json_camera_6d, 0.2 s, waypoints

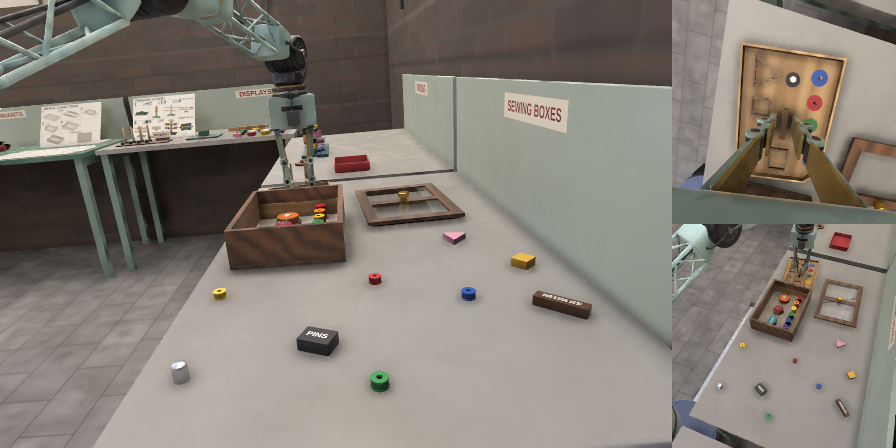R -97 -100 1257, 8 95 30, 99 -12 10, 30. Base. Camera 328, -9 -95 -31
{"arm": {"position": [-0.097, -0.100, 1.257], "rotation": [-0.133, -0.292, 0.947, 0.988, -0.120, 0.101], "gripper": 0.030}, "base": [0.000, 0.000, 0.000]}

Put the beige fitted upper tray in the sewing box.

{"arm": {"position": [-0.097, -0.096, 1.259], "rotation": [-0.133, -0.294, 0.946, 0.987, -0.122, 0.101], "gripper": 0.030}, "base": [0.000, 0.000, 0.000]}
